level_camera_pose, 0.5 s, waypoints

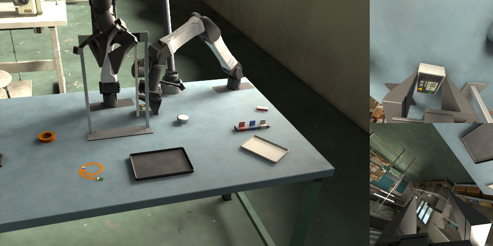R -208 448 1024, 38 60 -71, 39 59 71, 75. L -95 795 1401, -23 97 -3, 13 0 -99, 55. Camera 814, 2 52 85, 100 -4 0
R448612506538560429539559571075 L476699600477597497513500401055

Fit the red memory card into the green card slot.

R471617516548566443519556581075 L484681605463592510503512401045
